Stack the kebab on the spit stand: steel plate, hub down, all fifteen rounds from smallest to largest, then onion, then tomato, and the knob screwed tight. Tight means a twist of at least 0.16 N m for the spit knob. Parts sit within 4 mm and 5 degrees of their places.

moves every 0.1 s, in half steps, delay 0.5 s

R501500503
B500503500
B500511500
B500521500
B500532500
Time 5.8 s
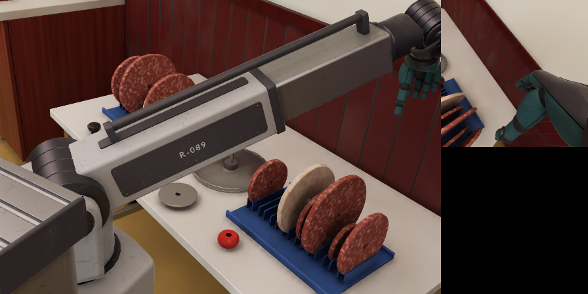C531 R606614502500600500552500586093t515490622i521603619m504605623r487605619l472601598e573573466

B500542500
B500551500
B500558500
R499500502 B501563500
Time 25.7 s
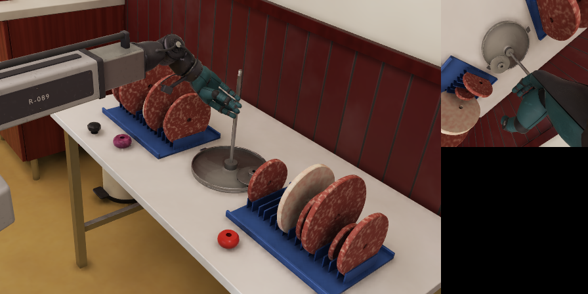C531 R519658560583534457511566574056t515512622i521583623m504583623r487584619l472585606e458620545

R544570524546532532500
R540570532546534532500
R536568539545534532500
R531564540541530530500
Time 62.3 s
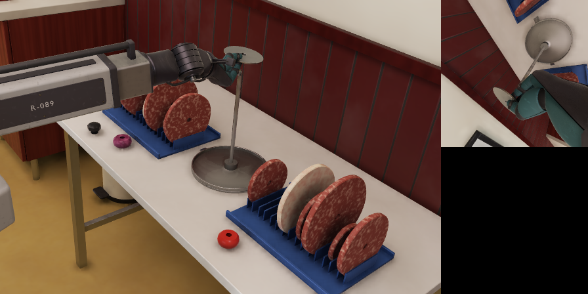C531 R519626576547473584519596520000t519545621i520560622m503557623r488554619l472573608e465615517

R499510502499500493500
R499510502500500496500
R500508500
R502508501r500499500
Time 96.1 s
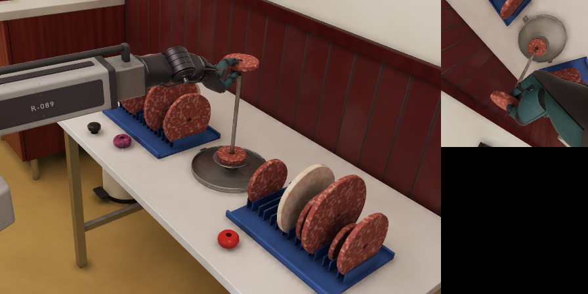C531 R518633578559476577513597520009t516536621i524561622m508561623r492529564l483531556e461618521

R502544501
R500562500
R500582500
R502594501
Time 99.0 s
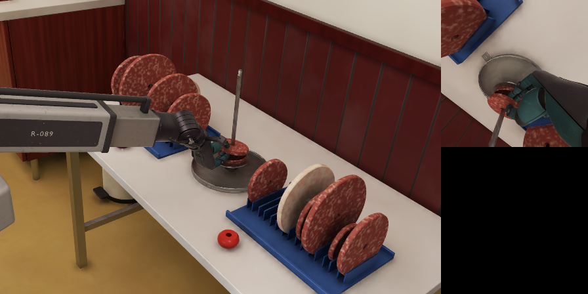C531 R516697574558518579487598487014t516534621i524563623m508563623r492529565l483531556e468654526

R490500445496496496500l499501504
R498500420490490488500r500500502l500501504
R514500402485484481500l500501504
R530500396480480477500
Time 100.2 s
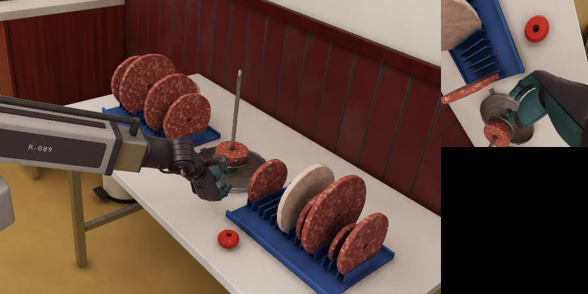C531 R518699537547523585511594469026t515527621i523569623m506569623r492531578l482532570e466654496

R552500401473482473500
R552502401473484473500
R557502401474484471500
R559502406472484470500
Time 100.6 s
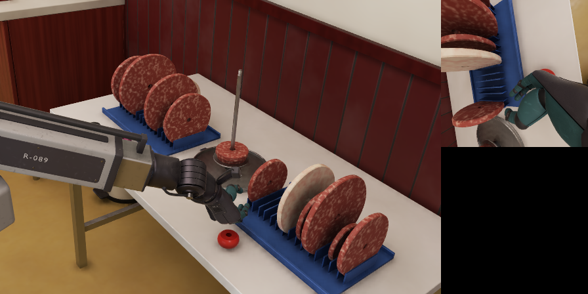C531 R528698515540528587534584458026t515527621i523569623m506569623r492531578l482532570e471655480

R567498413471482469500
R576496422471482469500
R577492441473484473500
R571490462479488476500
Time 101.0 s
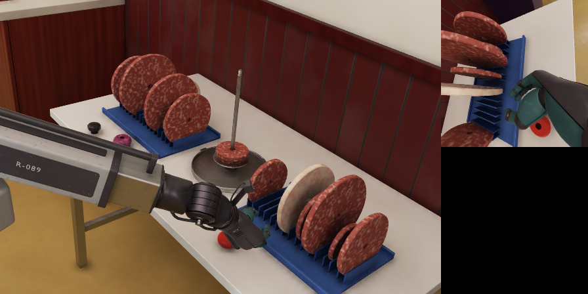C531 R538699494534536587556566450026t515527621i523569623m506569623r492531578l482532570e479657464

R556492482485492481500
R539494493490494488500
R520496501495498493500
hold
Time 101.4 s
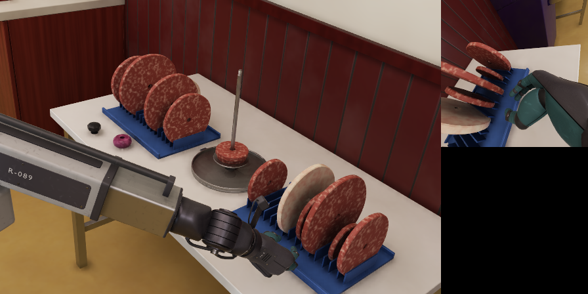C531 R552699475532546583574542448026t515527621i523569623m506569623r492531578l482532570e489659449

hold
hold
hold
hold
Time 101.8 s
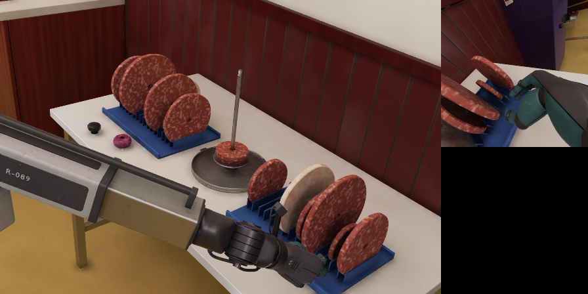C531 R564698469532552580583526450026t515527621i523569623m506569623r492531578l482532570e499660444

R513502513
R528506525
R531506527
R527504523
R523504521
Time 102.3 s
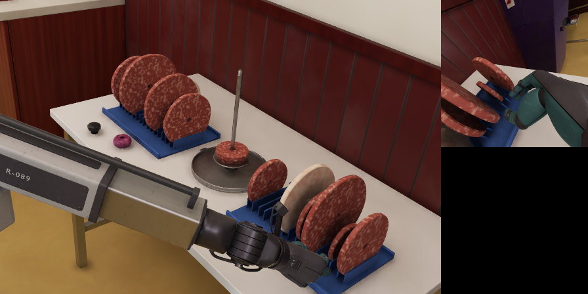C531 R565698469533552579583524450026t515527621i523569623m506569623r492531578l482532570e499661445

R523504521
R522504518
R524504519
R523504521
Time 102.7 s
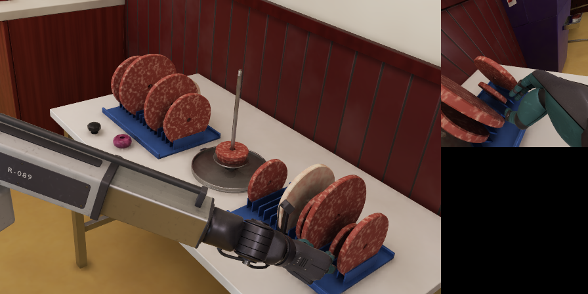C531 R569699473533552579583524450026t515527621i523569623m506569623r492531578l482532570e504662448

R523504521
R523504521
R522504518
R522504518
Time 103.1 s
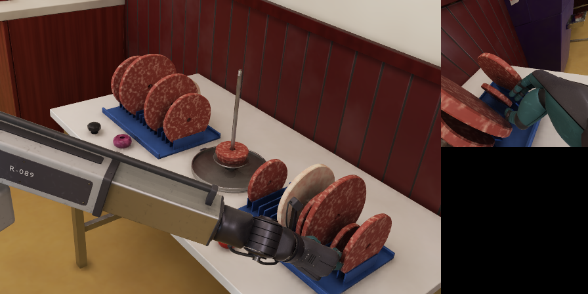C531 R574699476533552579583524450026t515527621i523568623m506568623r492531578l482532570e509663451

R520502517
R512500513
R504500506
hold
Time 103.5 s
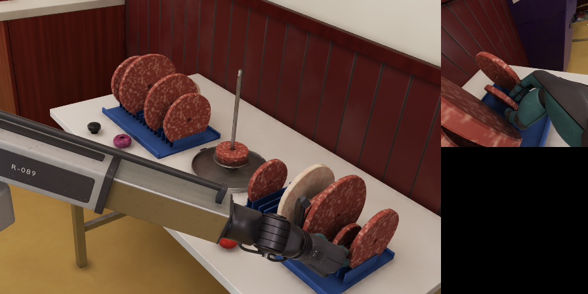C531 R579700480533552579583524450026t515527621i523568623m506568623r492531578l482532570e513664454

hold
Rt500502500i500499500m500497500
Rt500504500i500497500m500495500
Rm500495500
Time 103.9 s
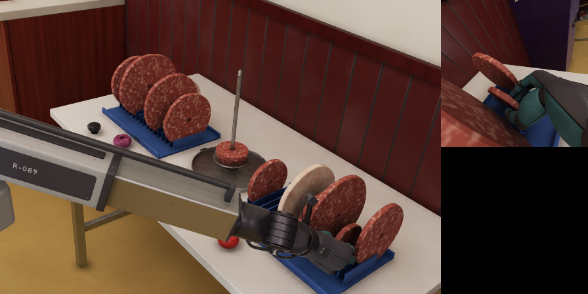C531 R583701483533552579583524450026t515527621i523568623m506568623r492531578l482532570e517664456

Ri500497500m500495500
Rt500503500i500497500m500495500
Rt500503501i500497500m500495500
Rt500498501i500497500m500500499
Ri500497500m500500499
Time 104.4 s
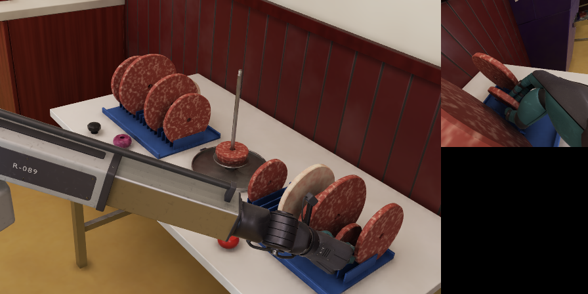C531 R583701483533552579583524450021t515530621i523567623m506565623r492531578l482532570e517664457

Ri500497499
Ri500496499
hold
Rt500508498i500501500m500498499
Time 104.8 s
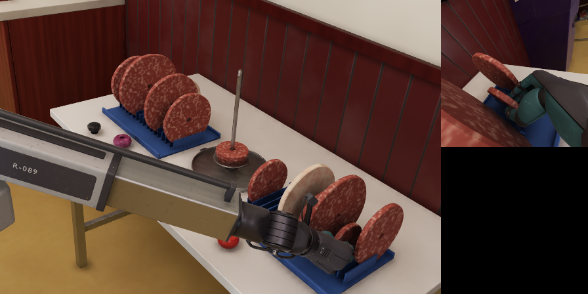C531 R583701483533552579583524450016t515531622i523563623m506561624r492531578l482532570e517664457

Rt502519493i499495499m500492497r500499497l501499497
Rt503529487i498490497m499487494r500499496l501499496
Rt503527487i498485495m499486493r500499496l502499496
Rt503526488i498484495m499485493r500499496l502500496
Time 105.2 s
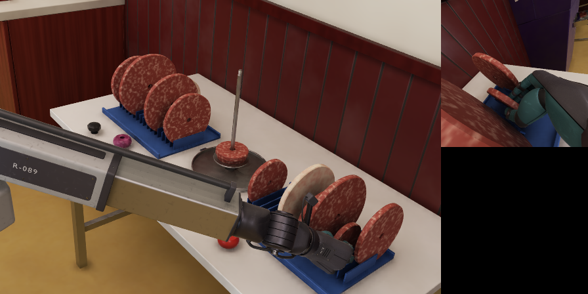C531 R583701483533552579583524450017t515529622i523560622m506562623r492531578l482532570e517664457

Rr500499496l502500496
R497492501r500499496l501499496
R492480498496504498500m499487494r500499496l500499496
R485466495495508497500i497486495r500499496l500499496
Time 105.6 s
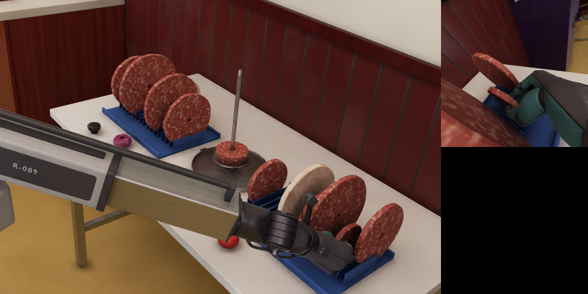C531 R583701483533552579583524450011t516534621i523561622m506561622r492530575l482531567e517664457

R479454492494512495500
R479442487494514495500r500499496l500500498
R477430484495514493500
R480414478498514495500r500500496l500501499
R483400476504512497500t502524489m500486494
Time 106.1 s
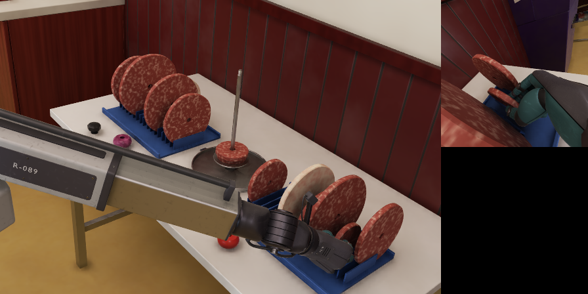C531 R582700483534552578583523448011t516534621i524560622m506560622r492529571l484531561e516663457

R487390473509510500500
R486390475513506505500
R483390485519504507500
R478390495522502509500i498485495r500501498l501500500
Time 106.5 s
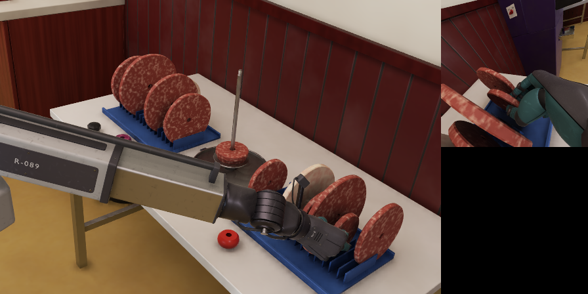C531 R578688480544554572578517440010t516535621i523560622m505560622r492528567l483530558e508653459

R469396516526502511500
R462408544530502515500
R456428570536500518500
R451448587537498521500
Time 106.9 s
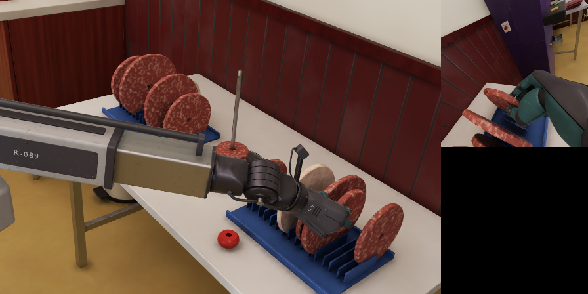C531 R575666474549550571573521435009t515535621i523560622m506560623r492528565l483531557e503635455

R450464598534496522500
R450474603531496523500
R448482606531494523500t503523490m500485492r499500498
R448486606530492524500
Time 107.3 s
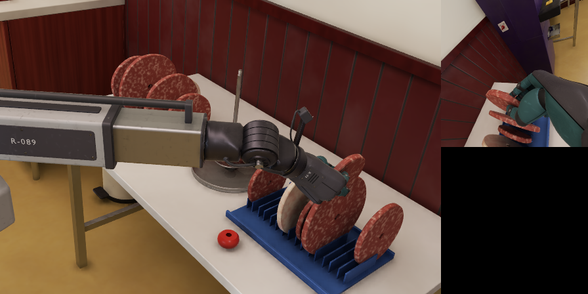C531 R569644476546541579569539439009t515535621i524559622m506560623r492529565l484531556e499617455

R448488606530490524500
R448490606528490523500
R448490608530490524500
R448490606530492524500
